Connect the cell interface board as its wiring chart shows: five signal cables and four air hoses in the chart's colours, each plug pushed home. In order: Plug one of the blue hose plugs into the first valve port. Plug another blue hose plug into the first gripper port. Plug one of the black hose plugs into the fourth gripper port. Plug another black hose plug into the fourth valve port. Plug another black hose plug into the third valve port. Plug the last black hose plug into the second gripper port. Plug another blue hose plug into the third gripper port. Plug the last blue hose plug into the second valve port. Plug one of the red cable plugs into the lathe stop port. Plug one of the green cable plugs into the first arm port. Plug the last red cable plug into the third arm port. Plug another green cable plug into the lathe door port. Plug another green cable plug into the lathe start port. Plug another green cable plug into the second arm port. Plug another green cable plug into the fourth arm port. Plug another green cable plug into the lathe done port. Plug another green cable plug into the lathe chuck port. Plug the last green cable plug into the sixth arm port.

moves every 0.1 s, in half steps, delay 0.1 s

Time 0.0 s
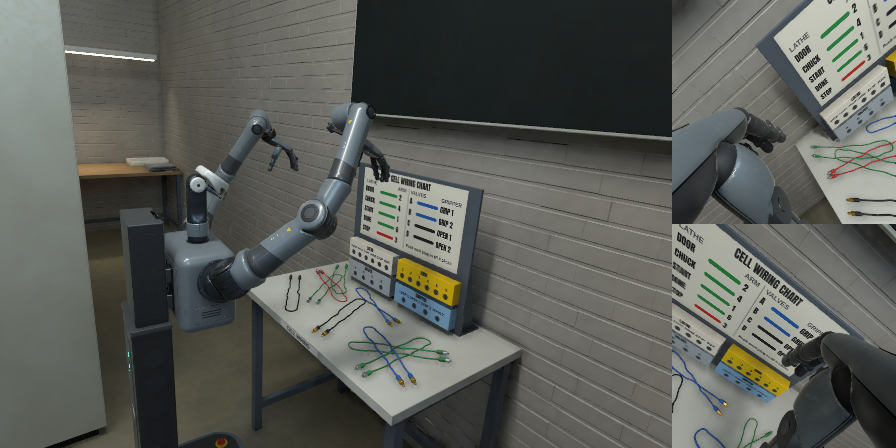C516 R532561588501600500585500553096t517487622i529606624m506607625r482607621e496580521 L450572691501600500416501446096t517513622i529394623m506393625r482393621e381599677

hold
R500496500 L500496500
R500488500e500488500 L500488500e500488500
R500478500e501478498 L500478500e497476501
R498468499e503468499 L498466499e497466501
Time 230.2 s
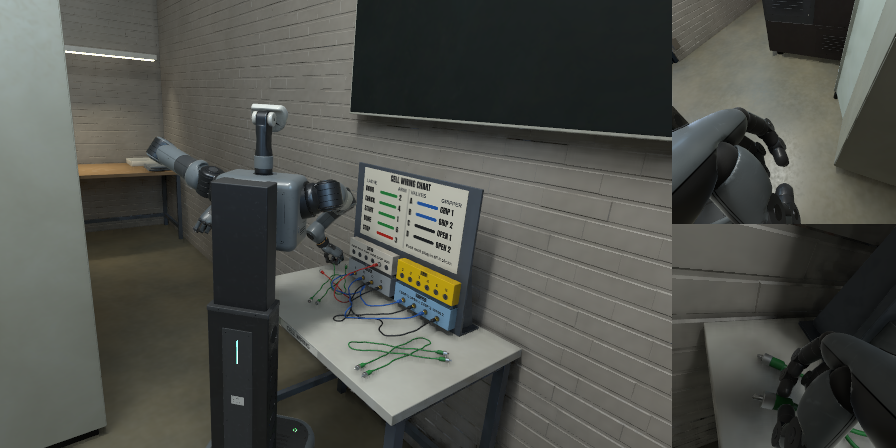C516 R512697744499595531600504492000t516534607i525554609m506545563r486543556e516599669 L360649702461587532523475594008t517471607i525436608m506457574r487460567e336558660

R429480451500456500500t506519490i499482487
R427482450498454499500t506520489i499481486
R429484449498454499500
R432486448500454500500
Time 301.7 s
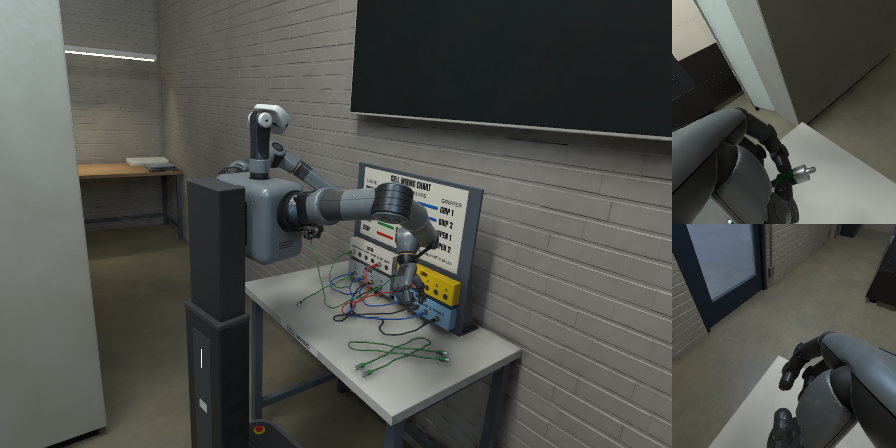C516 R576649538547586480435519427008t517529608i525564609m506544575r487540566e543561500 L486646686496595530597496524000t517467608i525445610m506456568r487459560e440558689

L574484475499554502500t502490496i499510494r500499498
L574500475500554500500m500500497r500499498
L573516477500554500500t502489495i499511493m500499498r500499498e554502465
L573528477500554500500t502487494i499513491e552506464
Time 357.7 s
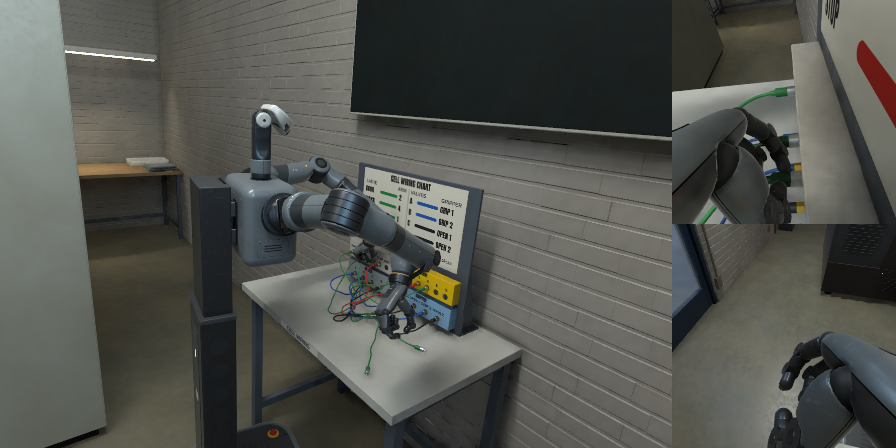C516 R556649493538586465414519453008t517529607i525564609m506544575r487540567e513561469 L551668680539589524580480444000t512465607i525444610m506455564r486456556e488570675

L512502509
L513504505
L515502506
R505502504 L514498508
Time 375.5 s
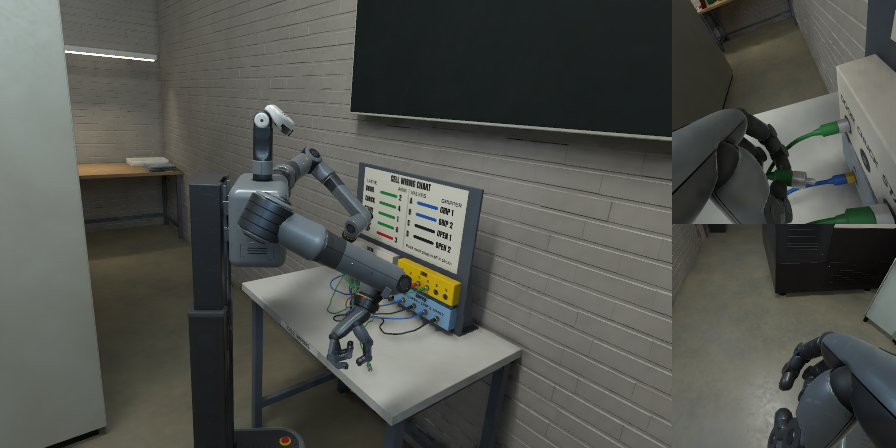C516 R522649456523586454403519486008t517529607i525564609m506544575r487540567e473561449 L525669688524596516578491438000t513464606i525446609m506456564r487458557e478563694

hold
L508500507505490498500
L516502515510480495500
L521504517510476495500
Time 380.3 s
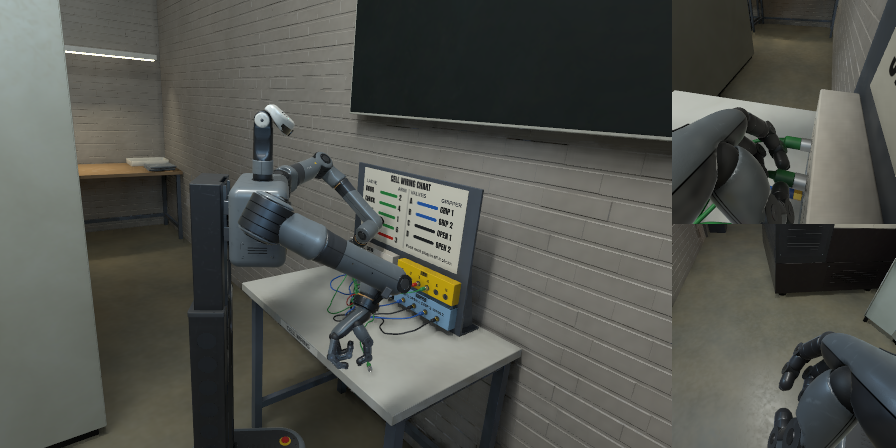C516 R522649456523586454403519486008t517529607i525564609m506544575r487540567e473561449 L536669698533583545591485461004t515468608i525439608m506456571r487459563e490567689

Lt503504499i500499500
R500500500 Lt502503500i500501501r500500499
hold
L503500499
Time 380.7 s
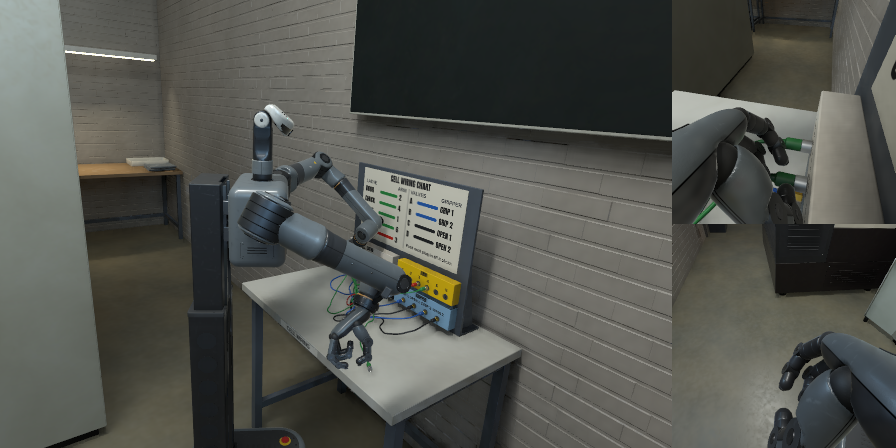C516 R522649456523586454403519486008t517529607i525564609m506544575r487540567e473561449 L536669698533583545591485461010t519472607i526436609m506456575r487459569e489567689

L502498501t500502500
L502494501t499501500
L496486499
L490474494t499498501
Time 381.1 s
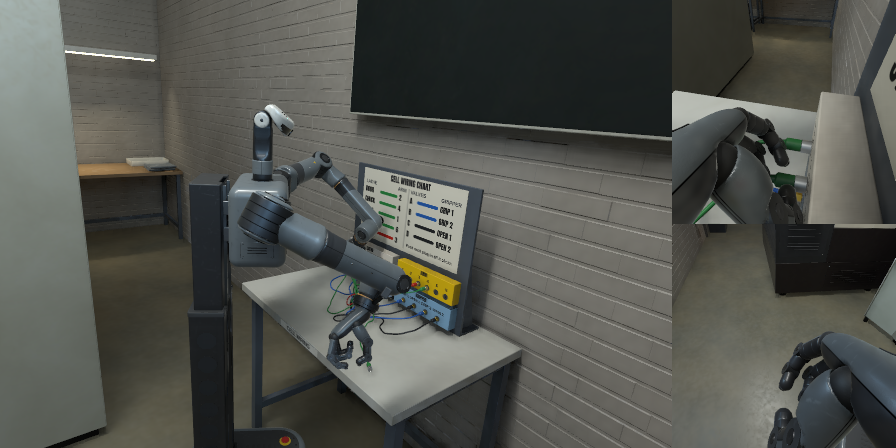C516 R522649456523586454403519486008t517529607i525564609m506544575r487540567e473561449 L536668698533583545591485461011t519473607i525436609m506456575r487460567e489566689

L477460487t499498500
L464450477
L446448467
L432452459503498499500
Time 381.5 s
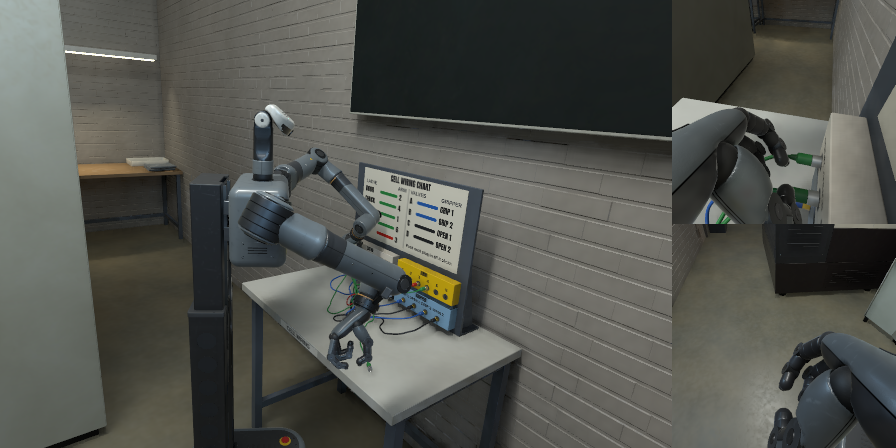C516 R522649456523586454403519486008t517529607i525564609m506544575r487540567e473561449 L532660695533583545591485461009t518471608i525436609m506456575r487460567e483562691

L420460467507488492500
L416468485513478488500
L418480513517468485500
L426492536512462485500
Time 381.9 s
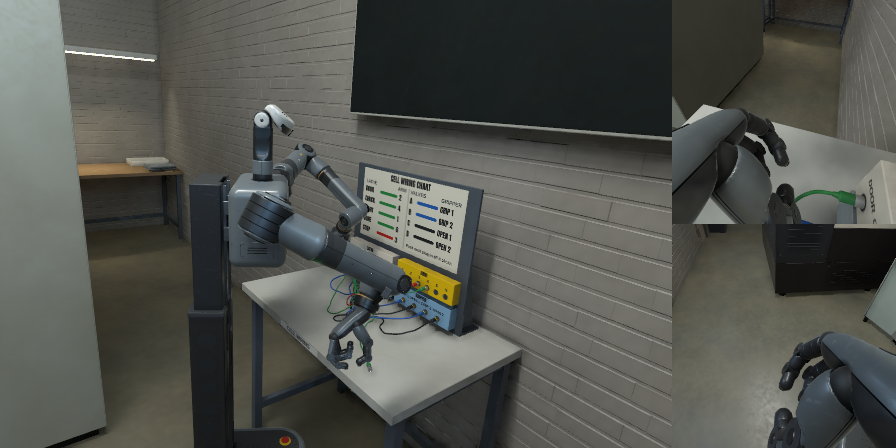C516 R522649456523586454403519486008t517529607i525564609m506544575r487540567e473561449 L515651688534578552593482468009t518471607i525436609m506456575r487460567e470559695

L433496545493460495500
L440496545476462506500
L451494537473470509500
L467496526478480507500
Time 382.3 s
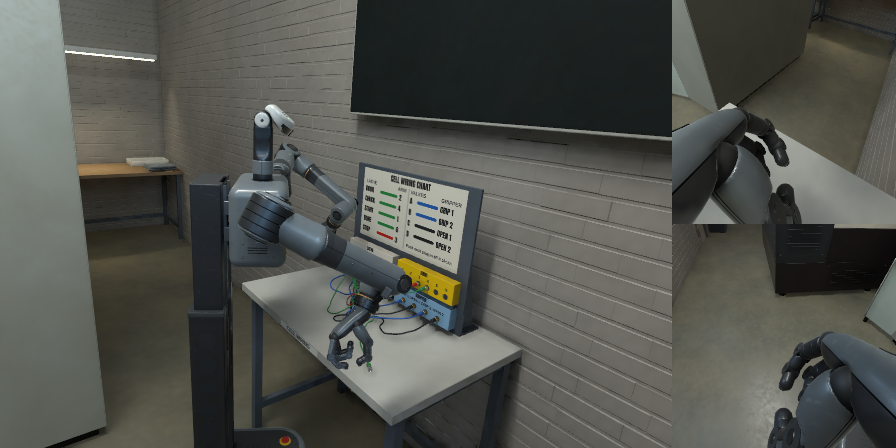C516 R522649456523586454403519486008t517529607i525564609m506544575r487540567e473561449 L500650697521579557597477496009t518471607i525436609m506456575r487460567e452560697

L484498513488488504500
L496500505495496502500
hold
hold
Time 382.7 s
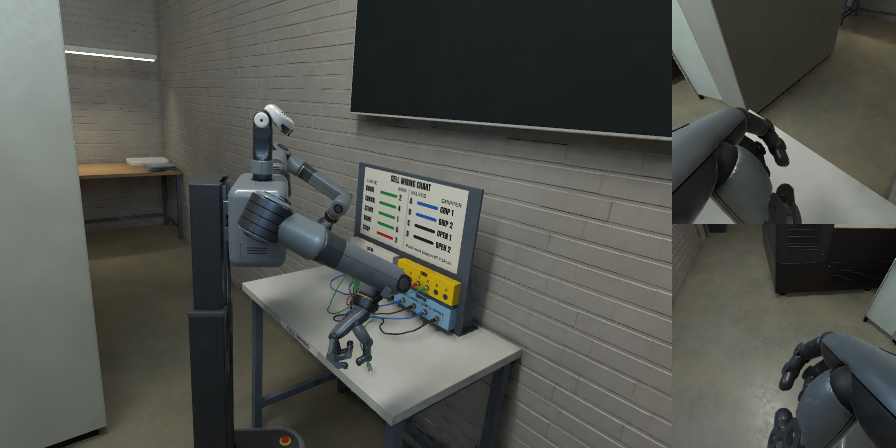C516 R522649456523586454403519486008t517529607i525564609m506544575r487540567e473561449 L495649701513586550598481508009t518471607i525436609m506456575r487460567e445561697

B500500501
B500500510
B500500525
R502500501 B500500543
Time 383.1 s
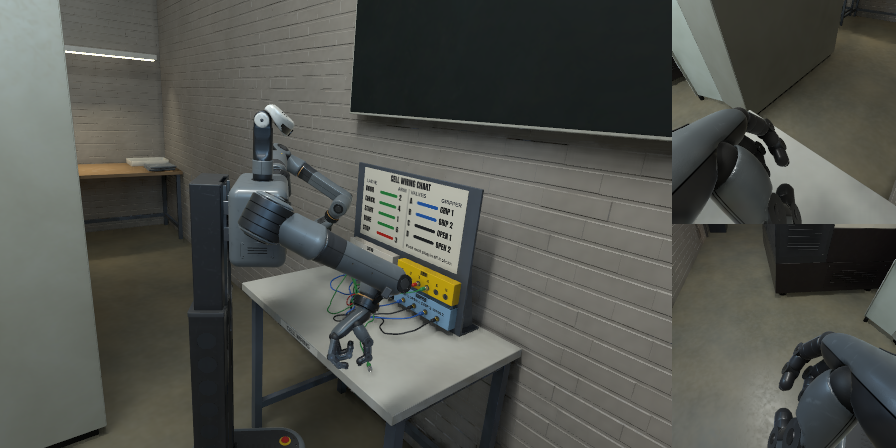C516 R523649457524586454403519485008t517529607i525564609m506544575r487540567e474561449 L494649701512586550598481508009t518471607i525436609m506456575r487460567e444561697

R503498503 L499500504 B500500557
L497500503 B500500565
B500500567
R500500500 L498500499 B500500563
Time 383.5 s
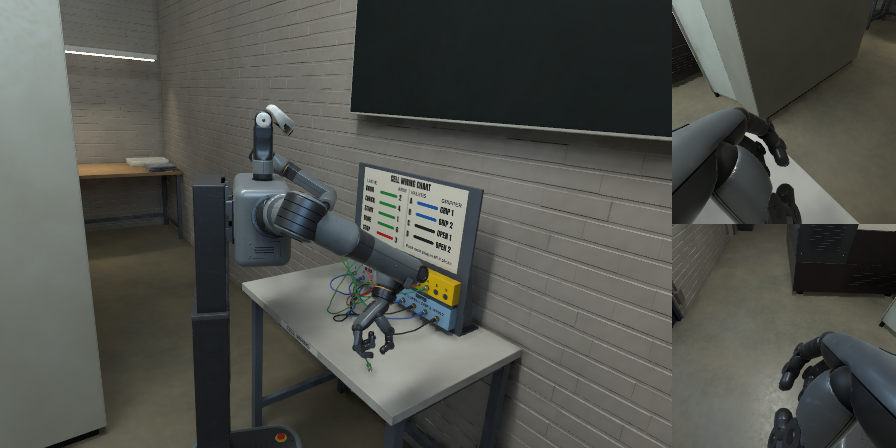C516 R540649472530586459406519470008t517529607i525564609m506544575r487540567e492561456 L473649708504586551595481523009t518471607i525436609m506456575r487460567e424561696

B500500555
B500500543
R499500497 B500500527
L503500499
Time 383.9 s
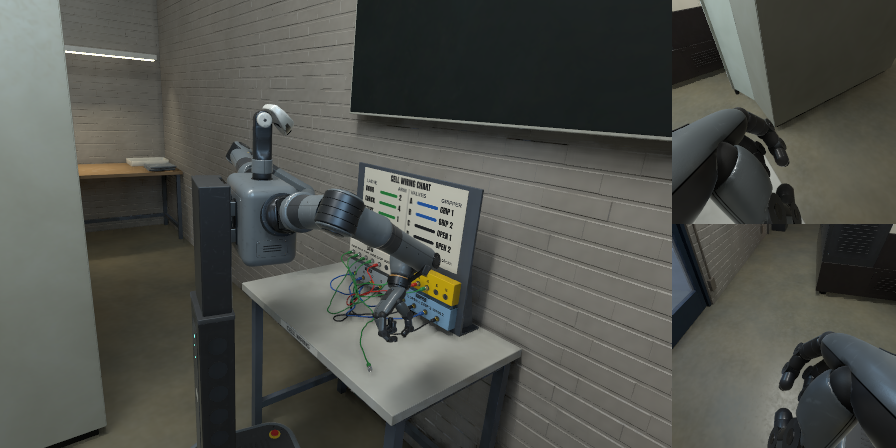C516 R555649491537586464413519455008t517529607i525564609m506544575r487540567e511561467 L449649712496586551590481539009t518471607i525436609m506456575r487460567e403561692

R497500497 L504498500
L503498499
R501502498
hold
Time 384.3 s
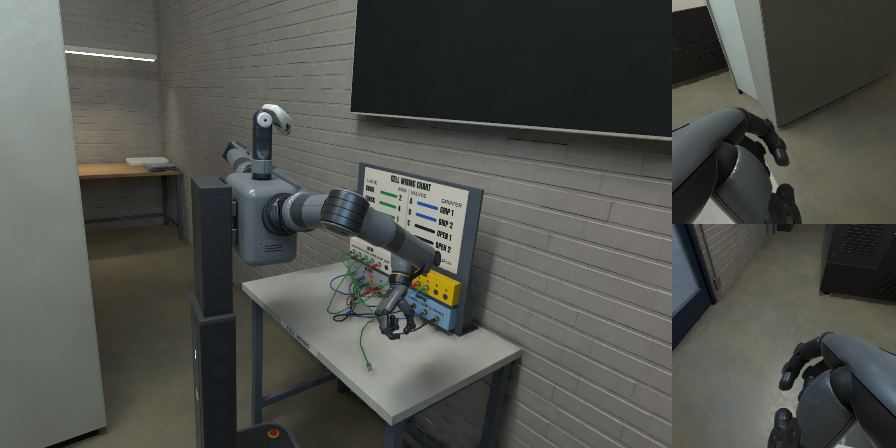C516 R556649492538586465413519454008t517529607i525564609m506544575r487540567e512561468 L447649713495586551589481541009t518471607i525436609m506456575r487460567e401561692

hold
R498500506t500499500i500501500
R494506528501504503500t500497500i500504500
R487512555504510506500
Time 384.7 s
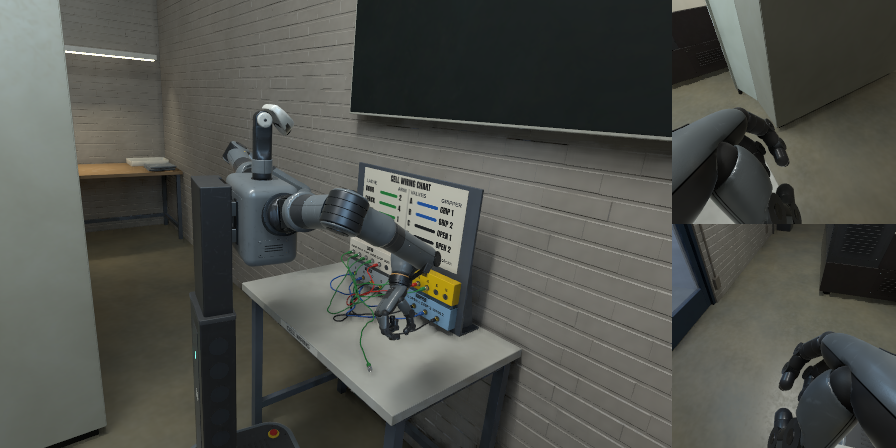C516 R556649492538586465413519454008t517529607i525564609m506544575r487540567e512561469 L447649713495586551589481540009t518471607i525436609m506456575r487460567e401561692

R481520583506516511500
R478528601506518513500
R477538605506518511500
R476548600508518512500
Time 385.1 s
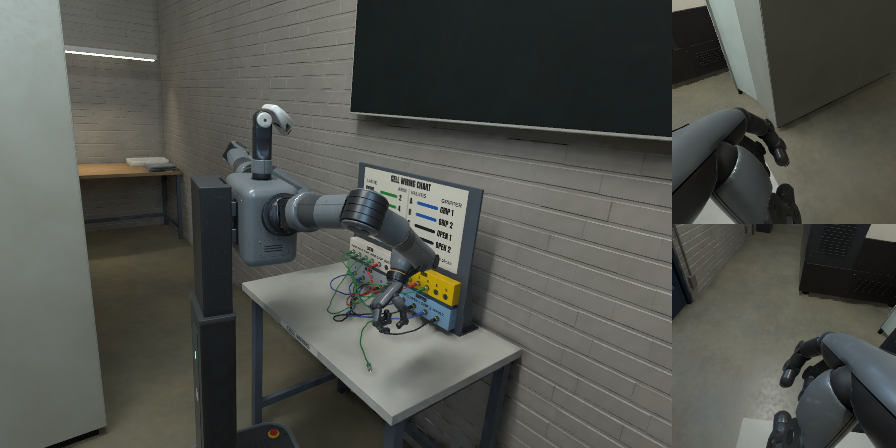C516 R552653509528589464408514463013t517526607i526567609m506544575r487540567e526562477 L447649712495586551589481540009t518471607i525436609m506456575r487460567e401561692

R477560594509516510500e569526572
R477570588509516510500
R478574584509516510500
R480578580510514508500
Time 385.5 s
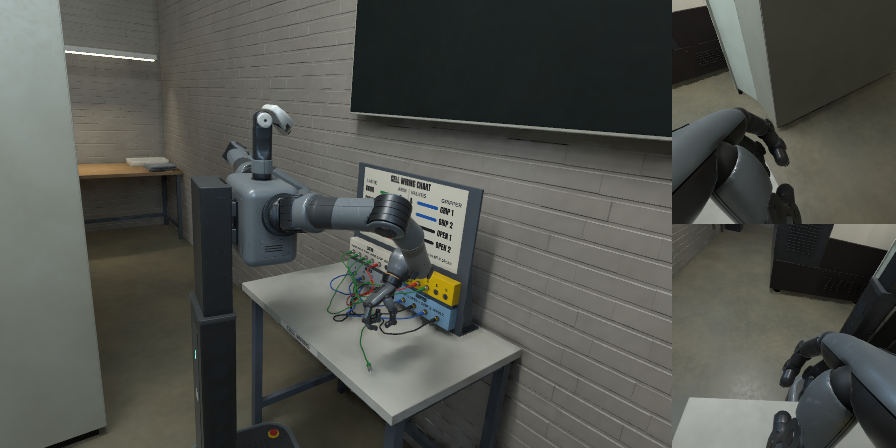C516 R547666530517592466403509476013t517526607i526567609m506544575r487540567e542568493 L447649713495586551589481541009t518471607i525436609m506456575r487460567e401561691

R485582567509512505500
R488582549507508505500
R492572527506504502500
R497556507
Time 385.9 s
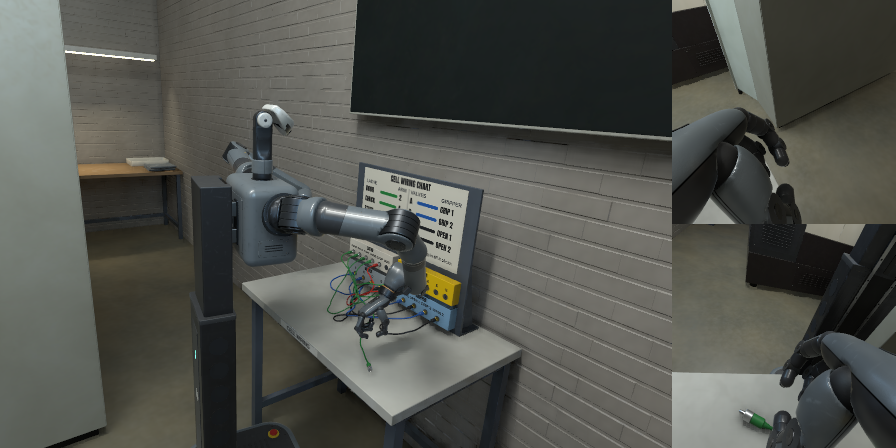C516 R543683544509594468401504485013t517526607i526567609m506544575r487540567e550581506 L447649713495586551589481541009t518471607i525436609m506456575r487460567e401561691

R500532500
hold
hold
hold
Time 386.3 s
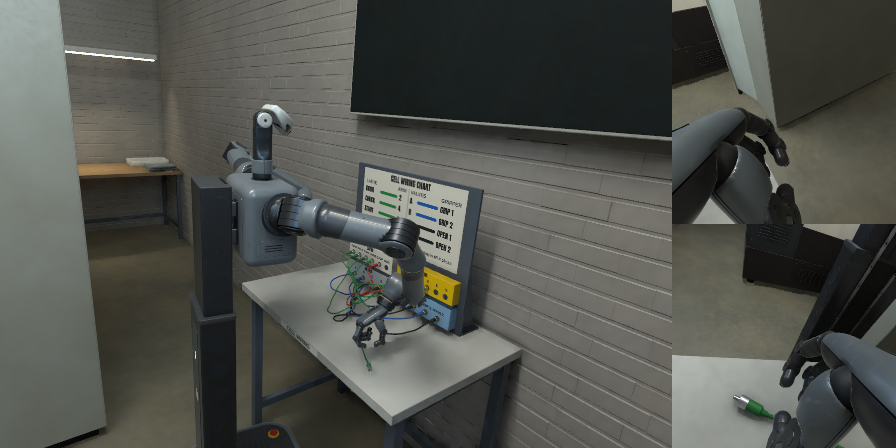C516 R543691545509595470401504485013t517526607i526567609m506544575r487540567e551586508 L447649713495586551589481541009t518471607i525436609m506456575r487460567e401561691

hold
hold
R501498498
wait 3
R500524483500504500500
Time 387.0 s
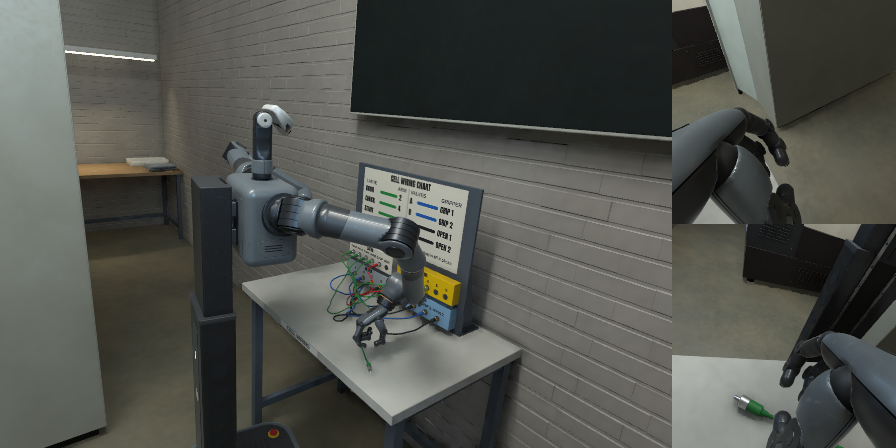C516 R543691545509595470401504485013t517526607i526567609m506544575r487540567e550586508 L447649713495586551589481541009t518471607i525436609m506456575r487460567e401561692

R501546468500506500500
R500552468
R499546480500502500500
R499540491500502500500
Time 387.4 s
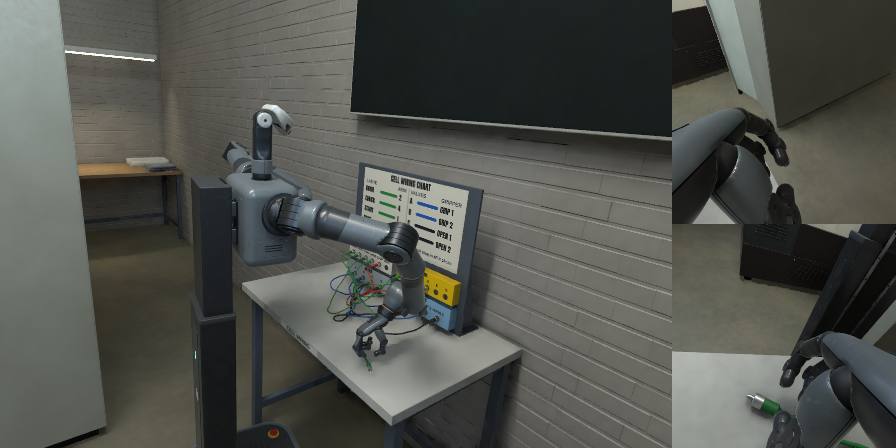C516 R543699540508595470401504488013t517526607i526567609m506544575r487540567e550590507 L447649713495586551589481541009t518471607i525436609m506456575r487460567e401561691

R500532500
R499516502
R500504500
hold
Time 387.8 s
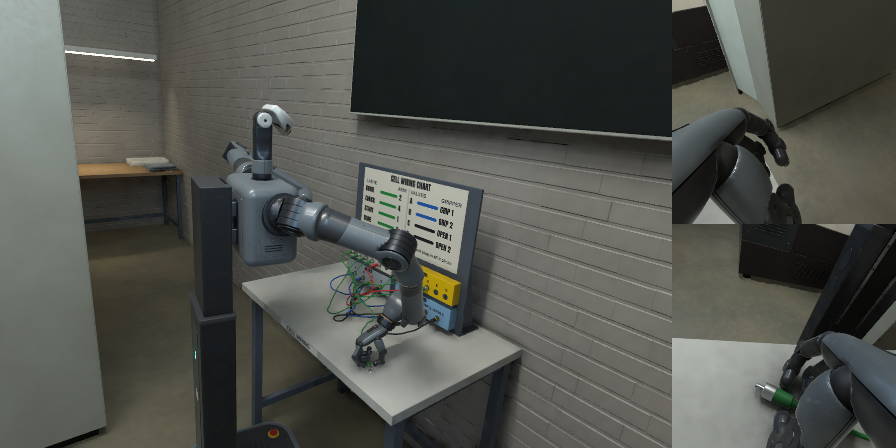C516 R543705539507595470401504489013t517526607i526567609m506544575r487540567e549594508 L447649713495586551589481541009t518471607i525436609m506456575r487460567e401561691

hold
R498500499t501505500i500495500
hold
Ri499495500
Ri500495500
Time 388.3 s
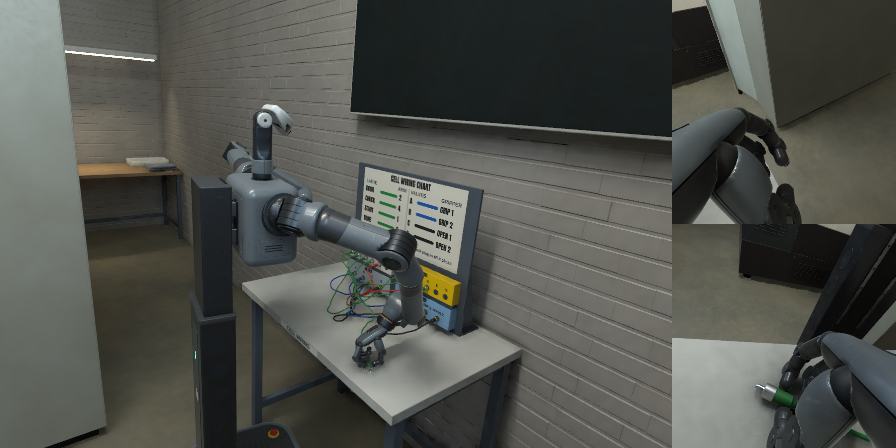C516 R543705539507595470401504489007t517530607i525563609m506544575r487540567e549594508 L447649713495586551589481541009t518471607i525436609m506456575r487460567e401561691

Rt500501500i500495500
Rt500501500i500495500
Rt500502500i500495500
Rt500499500i500499500
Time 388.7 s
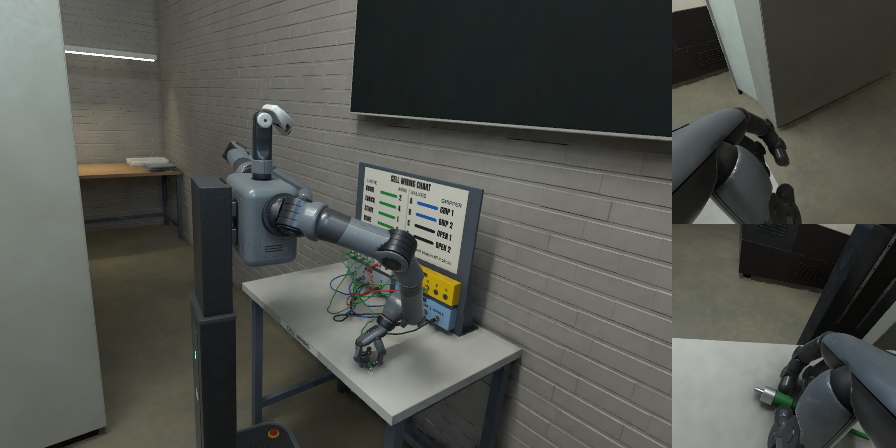C516 R543705539507595470401504489003t518531608i525558609m506544575r487540567e549594508 L447649713495586551589481541009t518471607i525436609m506456575r487460567e401561691

Rt501506497i500494496m500500499r500500499
Rt502514493i499488492m500500497r500500497
hold
Rt502515493i499487492m500500497r500500497
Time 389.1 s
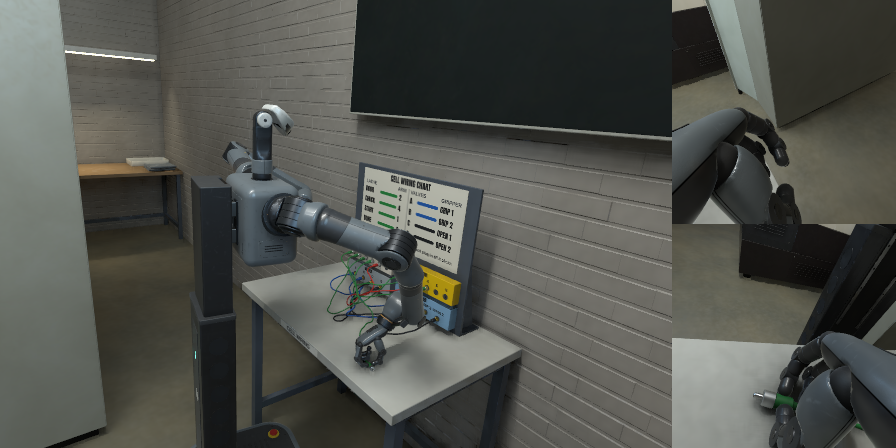C516 R543705539508595470401504489000t517533607i525556608m506544573r487540565e549594508 L447649713495586551589481541009t518471607i525436609m506456575r487460567e401561692

Rt502514494i499488493m500500497r500500497
Rt502510496i499491495m500500497r500500497
Rt502508497i499492496m500500497r500500497
Rm500500497r500500497
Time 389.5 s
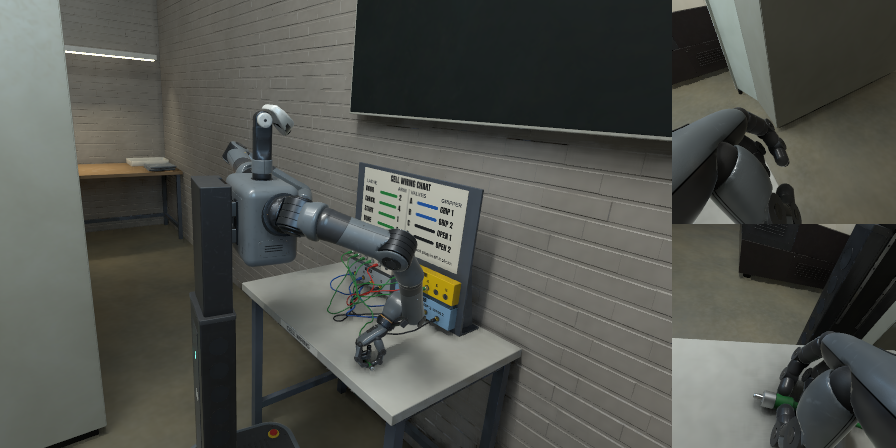C516 R543705539507595470401504489000t516533607i525556609m506544569r487540561e549594508 L447649713495586551589481541009t518471607i525436609m506456575r487460567e401561692

Rm500500497
Rm500500497r500501498
R500498500
R500482500
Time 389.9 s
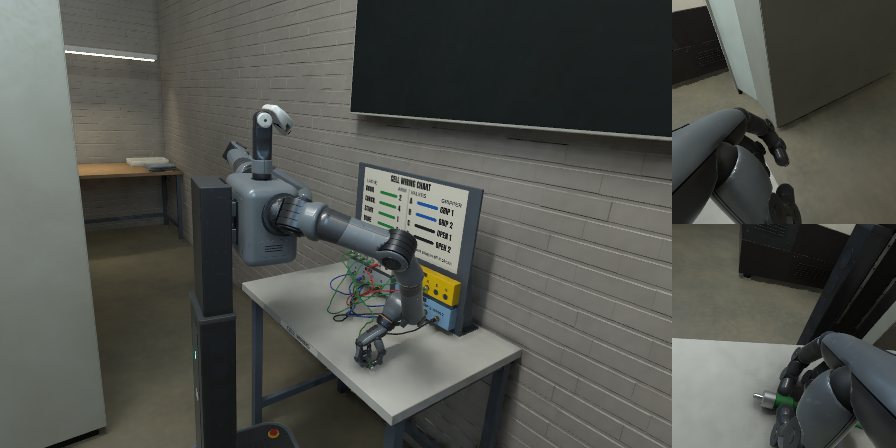C516 R543705539507595470401504489000t517533607i525555609m506544565r487541558e549594508 L447649713495586551589481541009t518471607i525436609m506456575r487460567e401561691

R500464500m500501499r500501499e502472494
R504446501500494500500
R510434506500488500500
R523428513500472500500t502510496i499491495r500501499
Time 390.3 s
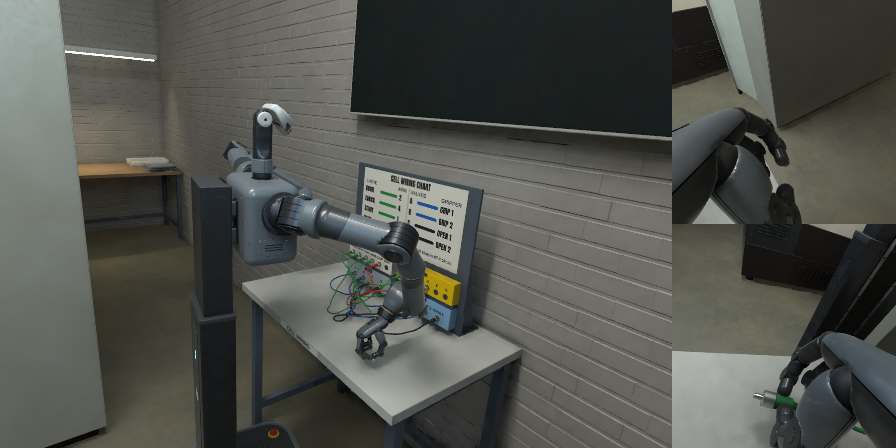C516 R543696539509595470401504486001t517533607i525555609m506545564r487542557e550588507 L447649713495586551589481541009t518471607i525436609m506456575r487460567e402560692

R533424519499458502500t503512494i499489493
R540426524499450502500t503513493i499487491
R545430528498446499500t504515492i499486490
R545432528498444499500t504517491i499484489
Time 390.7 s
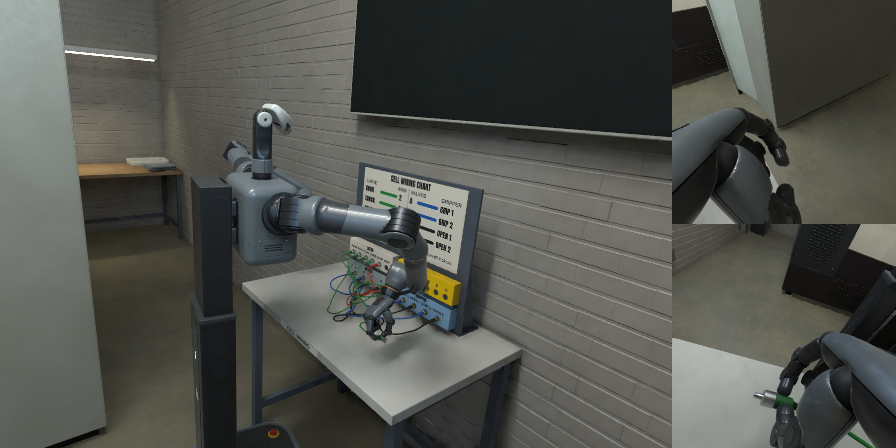C516 R551680544517595475411504455000t517533607i525555609m506545564r486543556e551579508 L447649713495586551589481541009t518471607i525436609m506456575r487460567e402560692

R545434528497444501500t504519490i499483488
R545440528499444502500i499483487
R547444533500446500500e501460526
R548450538498446499500t504517491i499484489m500500499
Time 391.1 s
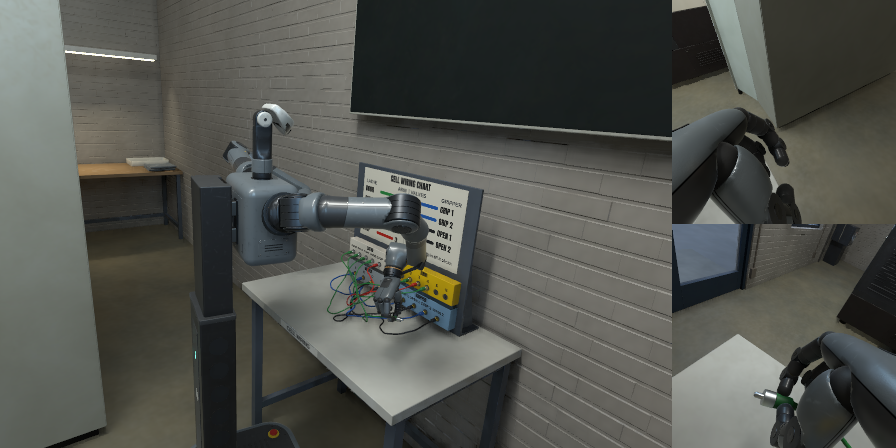C516 R562666551525595484437503422000t517534607i525556609m506545564r486543556e552571513 L447649713495586551589481541009t518471607i525436609m506456575r487460567e402560692

R547458544498444499500t503512494i499488492
R550466549500444500500t502509496i499491494m500500499
R553474552500446500500t503511495i499489493
R553480557500446500500t502509496i499491494
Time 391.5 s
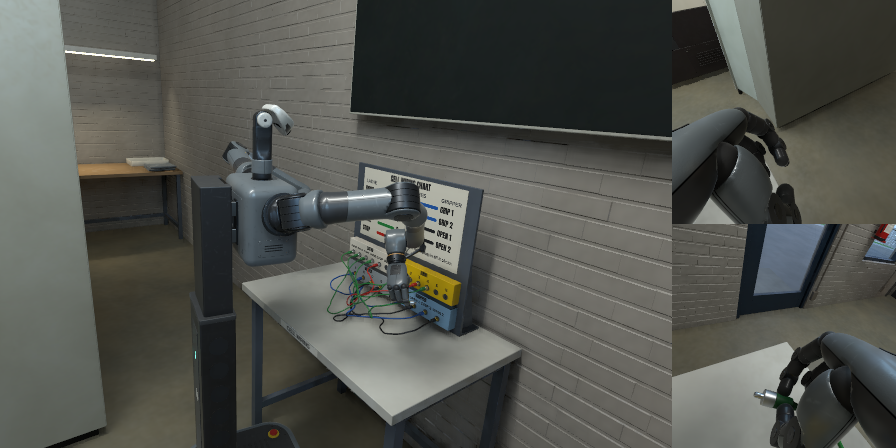C516 R573658561529595495474503403000t517534607i525556609m506545563r486543556e552564519 L447649713495586551589481541009t518471607i525436609m506456575r487460567e401561692

R555486562501444498500t503511495i499489493
R555490564501444498500t503513493i499487491
R555494564500448500500t504515492i499486490
R554510559500456500500t504517491i499484489
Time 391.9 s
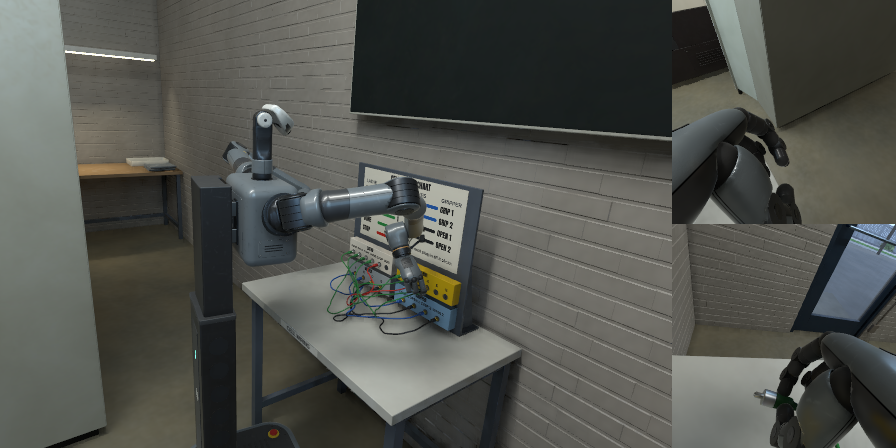C516 R585655575529595507515502401000t517534607i525556609m506545563r486543556e552562526 L447649713495586551589481541009t518471607i525436609m506456575r487460567e401561692

R553528552501466498500t504519490i499482487m500500501e504514540
R546544541503480499500
R537552531
R528548522
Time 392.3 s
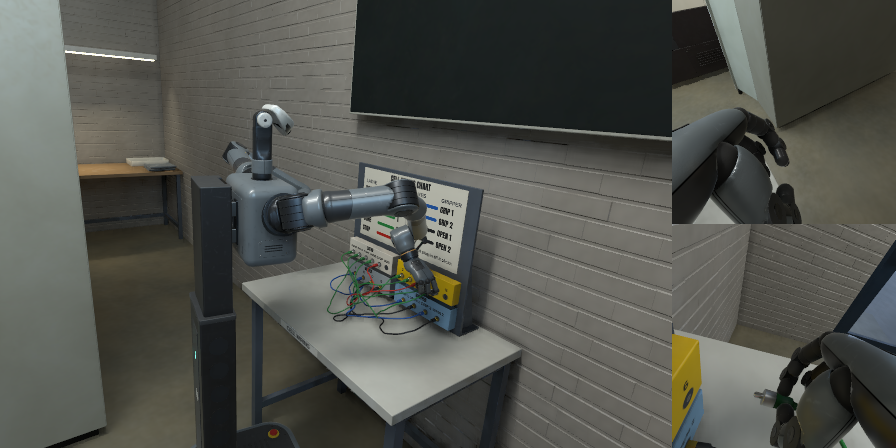C516 R596661585527596512536502407000t517534607i525556609m506545563r486543556e553565534 L447649713495586551589481541009t518471607i525436609m506456575r487460567e401561691

R520538514
R510522506
Rt504517491i499484488
Rt504515492i499485489m500500499
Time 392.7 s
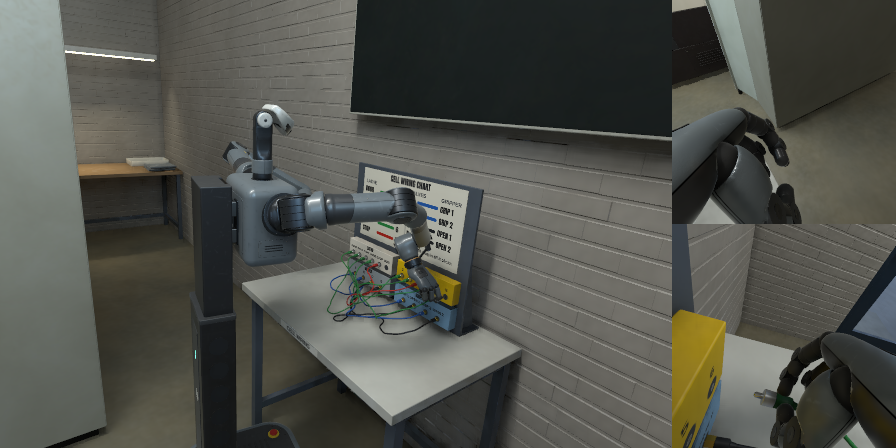C516 R600668588527595513536502407000t517534607i525556609m506545564r486543556e554571540 L447649713495586551589481541009t518471607i525436609m506456575r487460567e401561691

Rt503510495i499489493
R500500500t503508496i500491494
hold
R509502505500498500500
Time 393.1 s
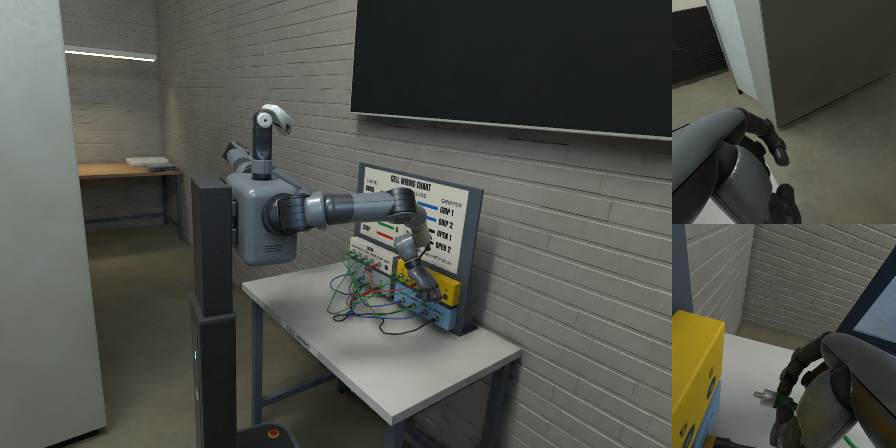C516 R599668588527595513536503407000t517534607i525556609m506545563r486543556e554571540 L447649713495586551589481541009t518471607i525436609m506456575r487460567e401561692

R523506513497496501500
R531508520497494503500
R533508521499492504500
R531506520
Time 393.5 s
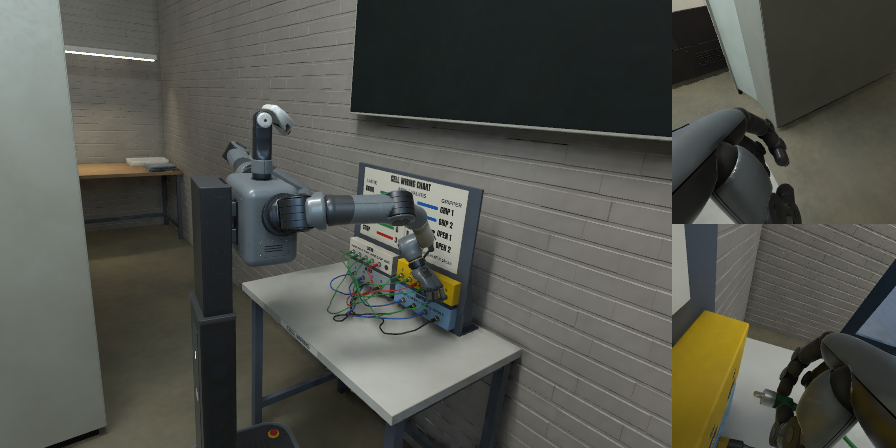C516 R604669592525596512539502408000t517533607i525556609m506545563r486543556e553574543 L447649713495586551589481541009t518471607i525436609m506456575r487460567e401561692

R526502516500498500500
R515498512503502497500t502510495i499490493m500500501
R506496507510506491500t502508496i499491494
R505496504513508488500t503510495i499489493
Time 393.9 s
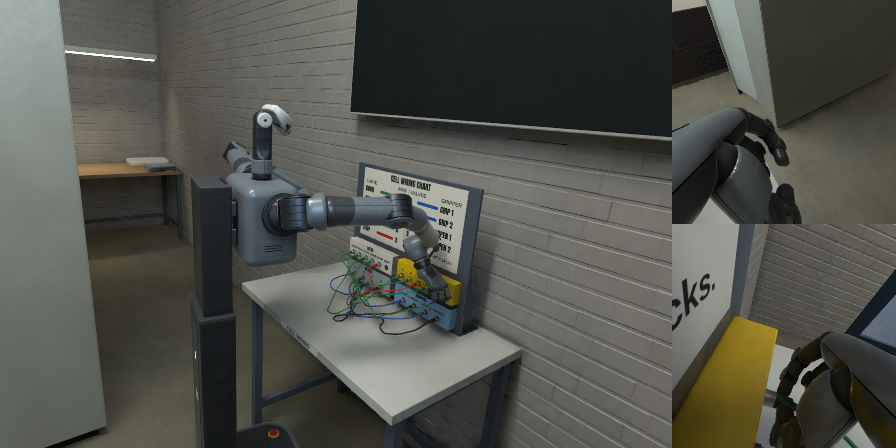C516 R609670594526596514539503408000t517533607i525556609m506545563r486543556e553577546 L447649713495586551589481540009t518471607i525436609m506456575r487460567e401561692

R503494503514510486500t503512494i499488492
R503492503516510487500t504514493i499486490
R503490503516510487500t505516492i499485489
R503490503512508490500t506518491i499483488
